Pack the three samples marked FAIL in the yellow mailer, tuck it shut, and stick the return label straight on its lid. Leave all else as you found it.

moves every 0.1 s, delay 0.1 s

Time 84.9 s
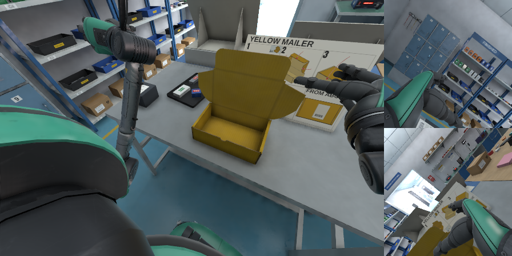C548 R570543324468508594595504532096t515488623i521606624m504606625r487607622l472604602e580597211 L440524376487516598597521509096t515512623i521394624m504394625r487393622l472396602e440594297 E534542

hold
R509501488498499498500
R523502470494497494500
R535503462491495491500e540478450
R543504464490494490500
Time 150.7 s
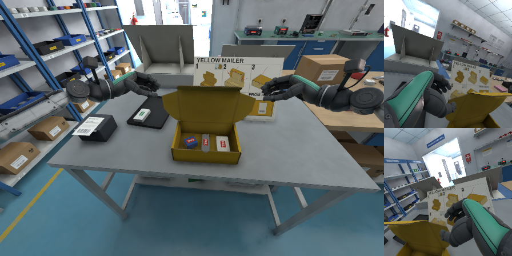C542 R565559362418549528520480596031t515524624i521570626m504570625r487571622l472572610e624554244 L466561371586550512502521402033t515477625i521429625m504429625r487429621l473427609e385553267 E506535

R506513510485510493500 L496512511487490509500
R506513511485510493500 L496513512487490509500
R505510509489508495500 L497510510490491508500
R502504504495505497500 L499504504495495504500
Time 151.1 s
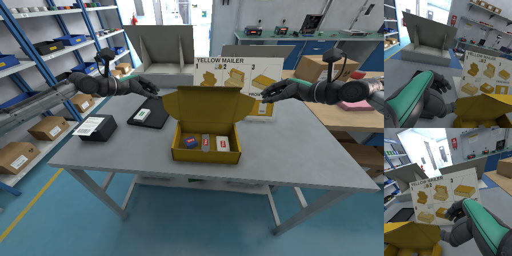C542 R568565366427562527533498594031t515524624i521570626m504570625r488571622l472572610e623550250 L464567376577562513514502401033t515477625i521429625m504429625r487429621l473427609e387549272 E506535

L500501500
R500498499500500500500
hold
R500500500
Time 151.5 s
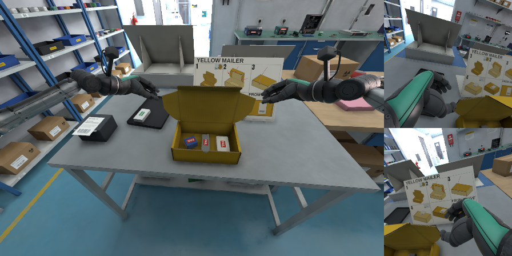C542 R569566367428564527535500594031t515524624i521570626m504570625r487571622l472572610e623550251 L464568376575564513517500401033t515477625i521429625m504429625r487429621l473427609e388549274 E506535

hold
hold
R499500498 L501500499
hold
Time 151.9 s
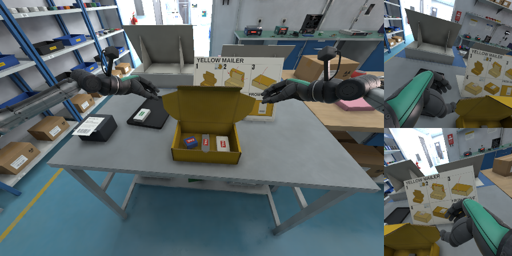C542 R569566367428564527535500594031t515524624i521570626m504570625r487571622l472572610e623550251 L464568376575564513517500401033t515477625i521429625m504429625r487429621l473427609e388549273 E506535

hold
hold
R491502500501500500500 L508502497501500500500
R481503499502499500500 L517504495502500500500
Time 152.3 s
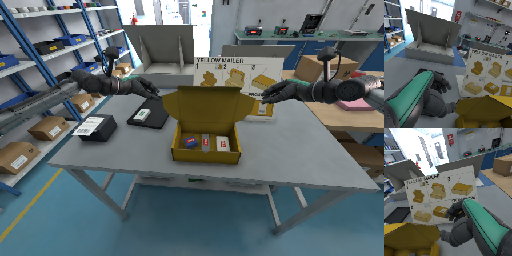C542 R568566366428564527535500594031t515524624i521570626m504570625r487571622l472572610e623550251 L464568376575564513517500401033t515477625i521429625m504429625r487429621l473427609e388549273 E506535

R477504498503499500500 L521505494503500500500
R477505499503500500500 L520505494503500500500
R477505499503500500500 L520505493503499499500
R479504499503499500500 L518504494503499499500
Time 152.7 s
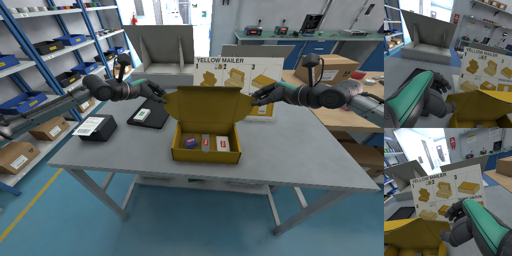C542 R559568366428563529535496594031t515524624i521570626m504570625r488571622l472572610e622552252 L473571374575564516517504402033t515477625i521429625m504429625r487429621l473427609e389551275 E506535

R487502499 L511503496
R496501500
hold
L500499500
hold
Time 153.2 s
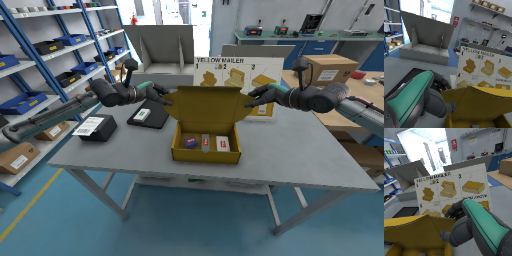C542 R554569366428562530534494594031t515524624i521570626m504570625r487571622l472572610e620554254 L477572373576563518518506402033t515477625i521429625m504429625r487429621l473427609e390553275 E506535

hold
hold
R501499500
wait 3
Rt500503501i500494500m500495500r500494500l500496500 Lt500494500i500505500m500504501r500504500l500504500
hold
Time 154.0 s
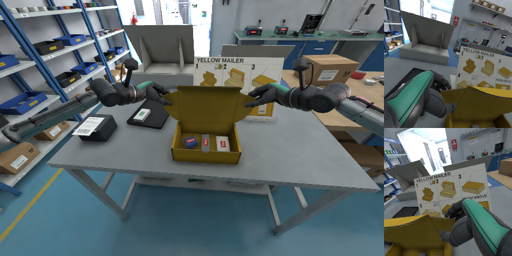C542 R554569366428562530534494594031t515524624i521570626m504570625r488570622l472572610e620554254 L477572373576563518518506402032t515477625i521430625m504429625r487429621l473427609e390553275 E506535

Rt500504501i500493500m500495500r500494500l500495500 Lt500494500i500505500m500505500r500504500l500505500
Rt500506500i500493500m500495500r500494500l500495500 Lt500495500i500505500m500506500r500504500l500505500
Rt500506500i500493500m500495500r500494500l500494500 Lt500495500i500505500m500506500r500504501l500505500
Rt500506500i500493500m500494500r500494500l500494500 Lt500495500i500505500m500506500r500504500l500506500
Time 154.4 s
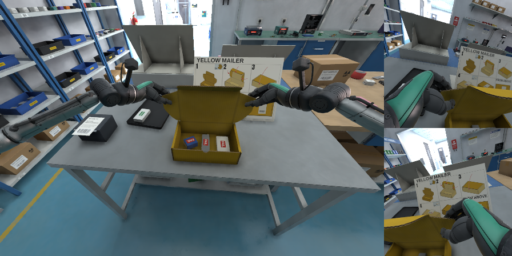C542 R554569366428562530534494594017t515529625i521561626m504563626r487562622l472566610e620554254 L477572373576563518518506402018t515469625i521437626m504436626r487434621l473434610e390553275 E506535

Rt500506500i500493500m500494500l500494500 Lt500495500i500505500m500506500r500505500l500506500
Rt500506500i500493500m500494500r500500499l500494500 Lt500494500i500505500m500506500r500505500l500506500
Rt500506499i500494499m500494499l500494500 Lt500494500i500506500m500506500r500505500l500506500
Rt500506499m500494499l501494499 Li500506500m500506500r500505500l500506500
